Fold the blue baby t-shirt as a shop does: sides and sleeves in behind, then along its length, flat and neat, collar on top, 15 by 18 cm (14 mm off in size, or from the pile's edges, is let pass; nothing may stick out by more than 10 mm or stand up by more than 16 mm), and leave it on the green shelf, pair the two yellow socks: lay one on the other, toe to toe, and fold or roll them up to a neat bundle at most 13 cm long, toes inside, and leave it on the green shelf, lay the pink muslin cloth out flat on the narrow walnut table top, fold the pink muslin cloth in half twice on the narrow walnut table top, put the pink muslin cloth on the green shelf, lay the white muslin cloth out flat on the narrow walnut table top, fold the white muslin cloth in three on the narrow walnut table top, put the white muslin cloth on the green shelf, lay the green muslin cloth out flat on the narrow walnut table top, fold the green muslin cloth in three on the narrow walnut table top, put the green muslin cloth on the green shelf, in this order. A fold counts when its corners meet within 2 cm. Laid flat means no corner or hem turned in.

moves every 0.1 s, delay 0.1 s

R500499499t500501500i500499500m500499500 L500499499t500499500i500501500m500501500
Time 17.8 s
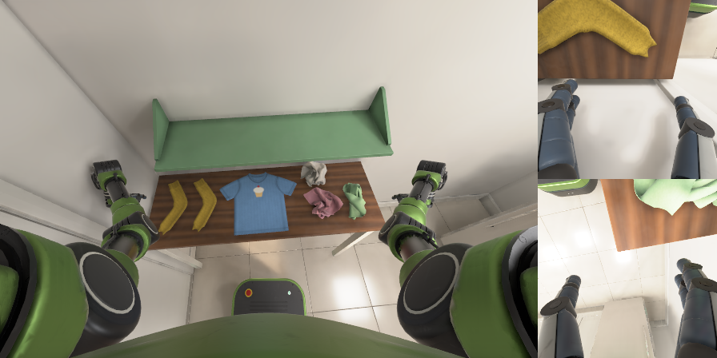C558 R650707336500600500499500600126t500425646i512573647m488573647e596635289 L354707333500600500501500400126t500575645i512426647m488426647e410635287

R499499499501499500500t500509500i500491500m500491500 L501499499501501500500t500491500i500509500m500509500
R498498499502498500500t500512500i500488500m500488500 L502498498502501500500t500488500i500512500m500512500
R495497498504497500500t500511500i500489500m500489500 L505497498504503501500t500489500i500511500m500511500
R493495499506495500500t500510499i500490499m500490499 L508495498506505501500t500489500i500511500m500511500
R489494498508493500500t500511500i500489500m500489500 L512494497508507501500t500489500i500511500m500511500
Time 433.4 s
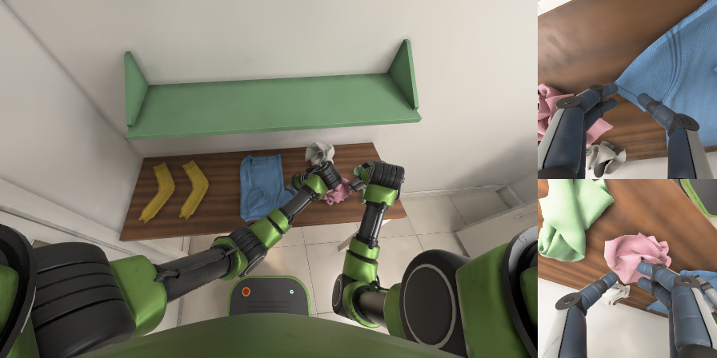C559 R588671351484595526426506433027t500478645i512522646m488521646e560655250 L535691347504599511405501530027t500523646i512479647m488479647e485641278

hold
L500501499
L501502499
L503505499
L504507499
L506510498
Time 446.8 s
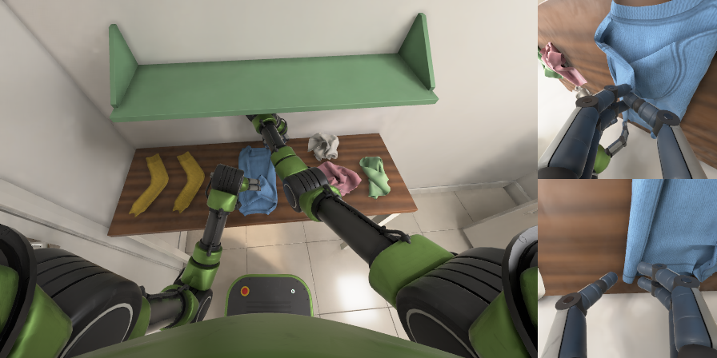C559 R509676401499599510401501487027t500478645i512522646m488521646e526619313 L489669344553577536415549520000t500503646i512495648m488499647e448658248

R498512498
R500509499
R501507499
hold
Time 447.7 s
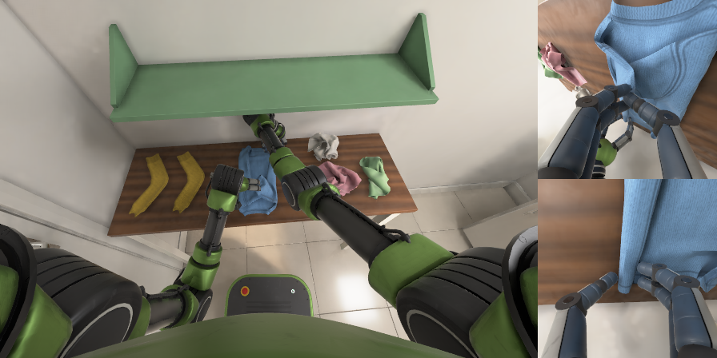C559 R508681400499599510401501487025t500478645i512521646m488521646e526619313 L489669344553577536415549520000t500503646i512495648m488499647e448658248

Ri500496500
R499499498t500505500i500496500m500496500
R499499498t500505500i500496500m500496500
R499499498i500496500m500496500
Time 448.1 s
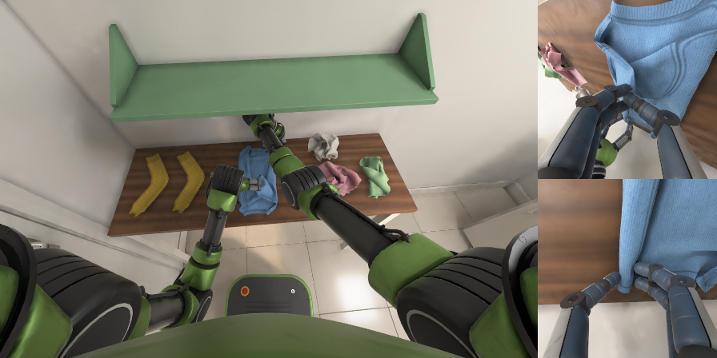C559 R508681400499599510401501487014t500485645i512516646m488516646e526618313 L489669344553577536415549520000t500503646i512495648m488499647e448658248

R499499499t500505500i500496500m500496500
R499499499t500505500i500496500m500496500
Rt500505500i500496500m500496500
Rt500505500i500495500m500496500
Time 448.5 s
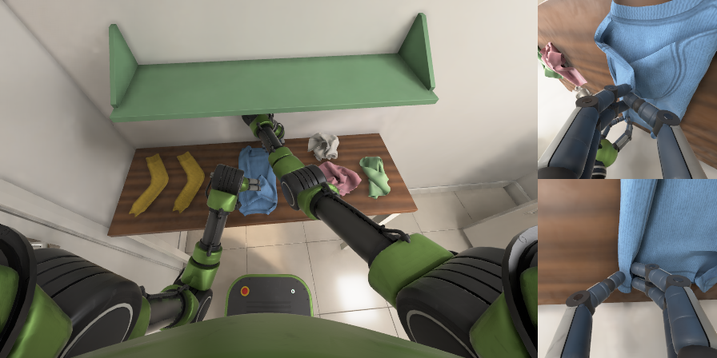C559 R507681400499599510401501487004t500490645i512512646m488512646e525618313 L489669344553577536415549520000t500503646i512495648m488499647e448658248

Rt500505500i500495500m500496500
Rt500505500i500495500m500496500
Rt500505500i500495500m500496500
Rt500505500i500494500m500495500
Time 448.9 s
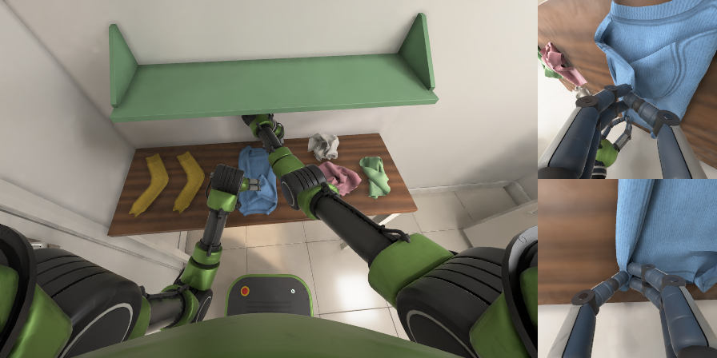C559 R507681400499599510401501487000t500494646i512509647m488508647e525618313 L489669344553577536415549520000t500503646i512495648m488499647e448658248

Rt500505499i500493499m500495500
Rt500502499i500492499m500494500
Rm500493499
Rt500510496i500492497m500494497
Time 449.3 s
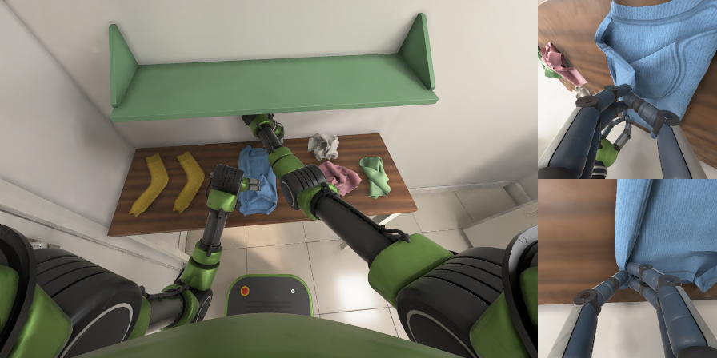C559 R507681400499599510401501487000t500492648i512506649m488506648e525618313 L489669344553577536415549520000t500503646i512495648m488499647e448658248

Rt500520491i500486493m500488494
Rt500528484i500481489m500482490
Rt500528483i500479488m500480489
L500500499500500499500
R500497499501500501500m500481490
